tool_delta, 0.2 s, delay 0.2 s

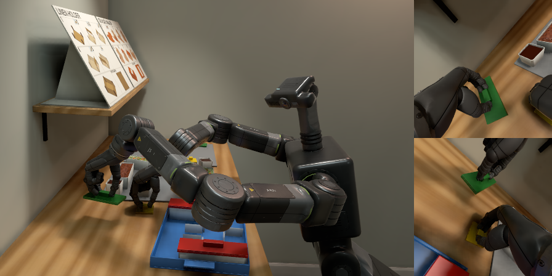R -158 491 1030, 0 100 0, -100 0 -4, 12, tips 15 33 125, 24 60 125, 6 61 125, -10 41 59, -21 40 54. L -263 422 949, 0 100 0, 96 0 -26, 28, tips 16 -23 124, 24 -66 126, 6 -67 125, -9 -41 61, -21 -40 55. Base. Camera 1365, 2 25 97, 100 -7 0

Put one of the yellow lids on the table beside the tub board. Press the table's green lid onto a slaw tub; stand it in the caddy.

R498500501500500500488t500504499i500498500m500497499r500501500l500500500 L501500499500500500485t500494499i499503499m500502500r500500501l500500500 B500500500
